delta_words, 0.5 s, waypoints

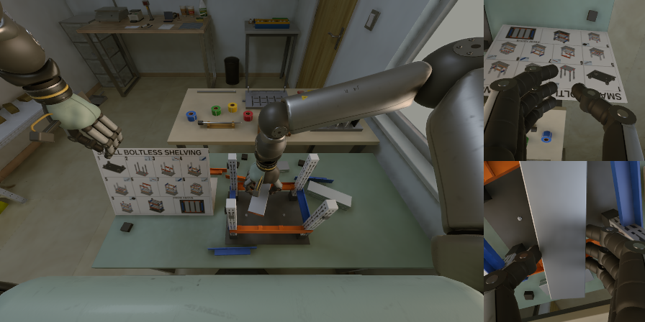R 72 531 290, 0 100 -1, -95 0 30, 49, tips 0 -36 145, 23 31 146, 0 31 147, -23 31 147. L -369 325 302, 0 100 0, -100 0 2, 17, tips 0 18 145, 23 -16 146, 0 -16 147, -23 -16 146. Base. Head 0 52. Camera 1443, 0 79 62, 100 0 0

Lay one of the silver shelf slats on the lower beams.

R left 41 down 11 near 34 tipnear 1 ccw 16 close 16t500523494i500486497m500486497r500486497 L away 1 tipaway 0 open 1t500500500i500499500m500500500r500500500 B500500500
